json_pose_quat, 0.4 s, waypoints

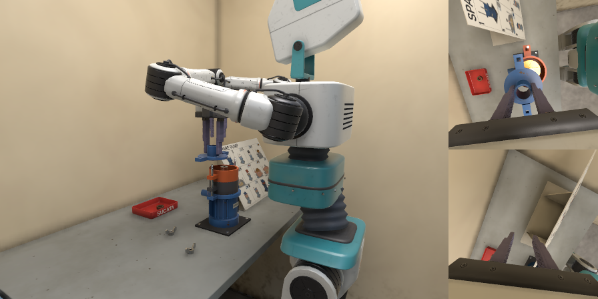R 566 -300 302, 0 0 -100, -97 -26 0, 50. L 381 23 287, 0 1 -100, -100 2 0, 44. Base. Camera -190 880 457, 51 -84 -16, -85 -52 1
{"right": {"position": [0.566, -0.300, 0.302], "rotation": [0.000, 0.794, -0.608, 0.000], "gripper": 0.050}, "left": {"position": [0.381, 0.023, 0.287], "rotation": [0.003, -0.698, 0.716, 0.001], "gripper": 0.044}, "base": [0.000, 0.000, 0.000]}

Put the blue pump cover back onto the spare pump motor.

{"right": {"position": [0.565, -0.300, 0.303], "rotation": [-0.002, 0.794, -0.608, 0.001]}, "left": {"position": [0.354, -0.005, 0.287], "rotation": [0.000, -0.697, 0.717, 0.001], "gripper": 0.034}}
